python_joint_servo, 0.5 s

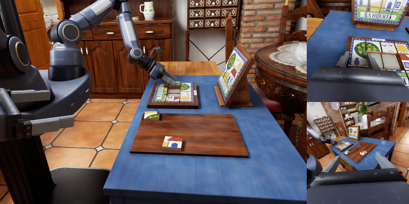R joints 76 21 5 105 52 90 41, 323 -416 242, 64 74 -23, 73 -67 -14, 110. L joints 46 51 23 121 -6 -45 135, 523 300 42, 82 0 -57, 0 -100 -1, 55. Torso joints 463. Base. Camera 577 -806 435, -13 90 -41, 99 12 -5
right.servo_j([1.319, 0.375, 0.091, 1.830, 0.906, 1.573, 0.719])
right.gripper.move(0.110)
left.servo_j([0.795, 0.899, 0.404, 2.115, -0.099, -0.777, 2.365])
left.gripper.move(0.055)
torso.move(0.463)
base.move(0.000, 0.000, 0.000)

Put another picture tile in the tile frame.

left.servo_j([0.808, 0.923, 0.403, 2.102, -0.124, -0.777, 2.367])
left.gripper.move(0.070)
